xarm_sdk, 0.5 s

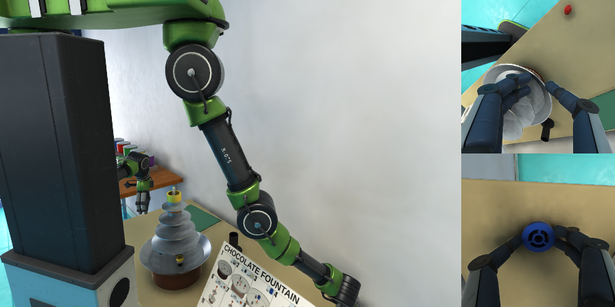R 247 -644 24, 0 0 -100, -91 40 0, 46, tips 0 -32 146, 12 31 147, -12 31 147. L 405 192 240, -23 -10 -97, 93 28 -25, 21, tips 0 20 145, 12 -19 146, -12 -18 146. Base. Camera -474 -473 810, 92 28 -28, 29 -96 2
right.set_servo_cartesian([247.0, -644.4, 23.6, 180.0, 0.1, -113.8])
right.set_gripper_position(313)
right.move_thumb(0.0, -32.4, 145.6)
right.move_index(11.5, 31.4, 146.8)
right.move_middle(-11.5, 31.0, 146.7)
left.set_servo_cartesian([404.9, 192.1, 239.5, -165.4, 1.7, 107.3])
left.set_gripper_position(141)
left.move_thumb(0.0, 19.5, 145.3)
left.move_index(11.5, -18.7, 146.2)
left.move_middle(-11.5, -18.2, 146.0)
base.move(0.0, 0.0, 0.0)

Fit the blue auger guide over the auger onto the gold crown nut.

right.set_servo_cartesian([246.8, -644.1, 44.3, 180.0, 0.1, -113.8])
right.set_gripper_position(204)
right.move_thumb(0.0, -22.2, 143.5)
right.move_index(11.5, 23.1, 145.4)
right.move_middle(-11.5, 22.7, 145.4)
left.set_servo_cartesian([404.7, 192.0, 239.6, -165.4, 1.7, 107.3])
left.set_gripper_position(142)
left.move_thumb(0.0, 19.6, 145.2)
left.move_index(11.5, -18.6, 146.3)
left.move_middle(-11.5, -17.8, 146.0)
